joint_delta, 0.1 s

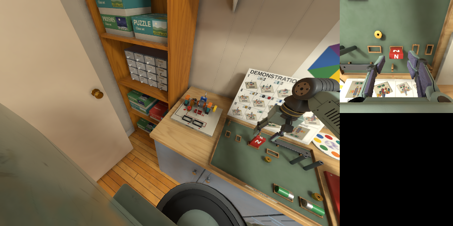R joints 71 102 -84 98 103 -94 28, 704 -183 115, -1 0 -100, 0 100 0, 57. Torso joints 610. Base. Camera 225 42 560, 59 36 -72, 52 -85 0

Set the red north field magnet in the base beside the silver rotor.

R500493495504493505502499
